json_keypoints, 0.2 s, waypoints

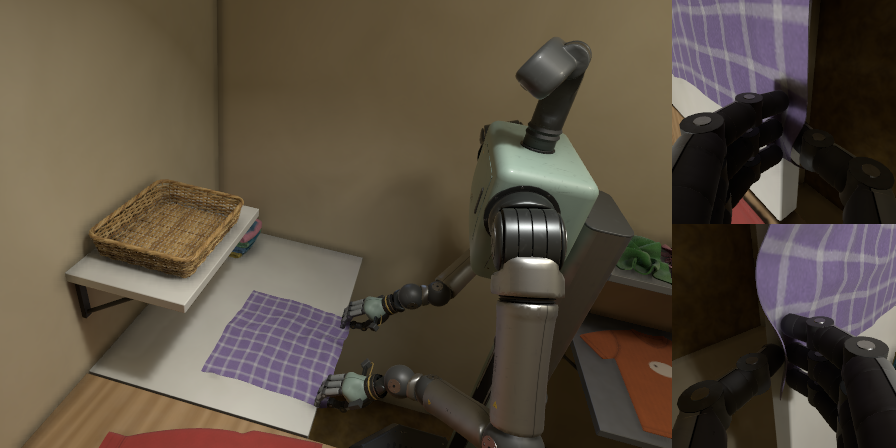R 366 -123 809, 73 3 -68, 68 3 73, 0, tips 0 -9 146, 23 7 148, 0 8 149, -23 7 148. L 367 174 809, 74 -6 -67, -67 5 -74, 1, tips 0 10 145, 23 -6 147, 0 -8 148, -23 -7 148. Base. Camera 296 934 1833, 12 -84 -53, -97 -22 13
{"right": {"points": [278.4, -126.9, 891.0, 359.3, -123.6, 801.8, 372.9, -122.9, 816.4], "thumb": [0.0, -8.9, 145.6], "index": [23.0, 7.2, 147.7], "middle": [0.0, 8.2, 148.8], "ring": [-23.0, 7.1, 147.8]}, "left": {"points": [278.5, 180.6, 889.8, 360.3, 174.5, 801.6, 374.3, 173.4, 817.2], "thumb": [0.0, 10.4, 145.2], "index": [23.0, -6.1, 147.0], "middle": [0.0, -8.3, 148.1], "ring": [-23.0, -6.9, 147.8]}, "base": [0.0, 0.0, 0.000]}

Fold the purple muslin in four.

{"right": {"points": [278.5, -127.1, 888.0, 358.4, -123.9, 797.9, 372.5, -123.2, 812.8], "thumb": [0.0, -2.4, 145.1], "index": [23.0, 0.2, 146.7], "middle": [0.0, 4.5, 146.6], "ring": [-23.0, 1.8, 146.8]}, "left": {"points": [277.8, 181.0, 887.3, 359.3, 174.9, 798.8, 372.8, 173.8, 813.6], "thumb": [0.0, 4.8, 144.7], "index": [23.0, -0.9, 147.0], "middle": [0.0, -5.8, 147.0], "ring": [-23.0, -4.4, 146.8]}, "base": [0.4, 0.0, 0.000]}
